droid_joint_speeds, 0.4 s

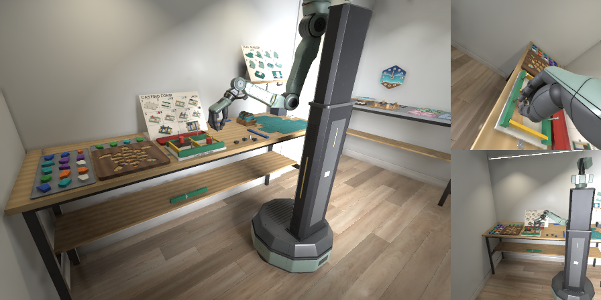R joints -72 7 107 10 -76 -14, 199 524 137, 0 4 -100, 6 100 4, 6, tips 19 42 148, 31 66 150, 8 69 150, -14 52 67. Torso joints 792. Base. Camera -779 1112 488, 77 -50 -39, -54 -84 1

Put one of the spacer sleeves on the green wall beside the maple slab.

[0.02, 0.21, -0.34, 0.19, 0.07, -0.32, 1.00, 0.000, 0.000, 0.000, 0.000, 0.000, 0.000, 0.000, 0.000, 0.000, 0.000, 0.000, 0.000, 0.000, 0.000, 0.000, 0.000]
